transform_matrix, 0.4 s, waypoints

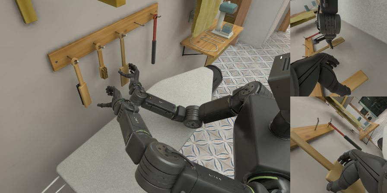R 670 -366 1077, 91 -40 6, -41 -91 3, 64, tips 13 1 104, 18 78 105, 3 77 105, -11 77 102, -23 74 92. L 673 -109 1100, 93 -9 -35, 12 99 6, 68, tips 13 1 104, 17 -80 105, 4 -79 105, -11 -80 102, -23 -81 89. Camera 354 432 1744, 17 -68 -72, -96 -27 3
right matrix: -0.044 -0.406 0.913 0.670 0.049 -0.914 -0.404 -0.366 0.998 0.027 0.060 1.077; gripper: 0.064; thumb: 0.013 0.001 0.104; index: 0.018 0.078 0.105; middle: 0.003 0.077 0.105; ring: -0.011 0.077 0.102; little: -0.023 0.074 0.092
left matrix: -0.337 0.116 0.934 0.673 0.095 0.991 -0.089 -0.109 -0.937 0.059 -0.345 1.100; gripper: 0.068; thumb: 0.013 0.001 0.104; index: 0.017 -0.080 0.105; middle: 0.004 -0.079 0.105; ring: -0.011 -0.080 0.102; little: -0.023 -0.081 0.089

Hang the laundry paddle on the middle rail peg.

right matrix: -0.045 -0.406 0.913 0.598 0.049 -0.913 -0.404 -0.334 0.998 0.027 0.061 1.077; gripper: 0.077; thumb: 0.012 -0.005 0.104; index: 0.018 0.084 0.105; middle: 0.003 0.084 0.105; ring: -0.011 0.085 0.102; little: -0.023 0.084 0.088
left matrix: -0.337 0.114 0.935 0.672 0.097 0.992 -0.086 -0.110 -0.937 0.061 -0.345 1.101; thumb: 0.012 0.001 0.104; index: 0.018 -0.080 0.105; ring: -0.011 -0.079 0.102; little: -0.023 -0.081 0.090
